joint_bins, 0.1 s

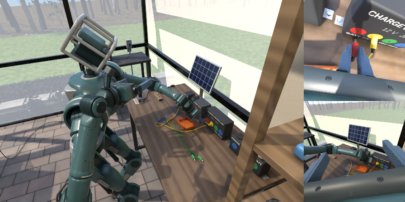R joints 15 68 49 139 -54 60 -5, 273 -206 1283, 52 85 -7, 84 -50 18, 110. L joints 63 21 -73 84 -150 75 85, 621 85 854, 62 3 -78, 32 -92 22, 13. Torso joints 363. Base. Camera 355 -821 1575, -4 85 -52, 100 1 -6

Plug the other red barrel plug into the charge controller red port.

128 128 128 128 128 128 128 255 128 128 128 127 129 127 127 0 128 128 128 128
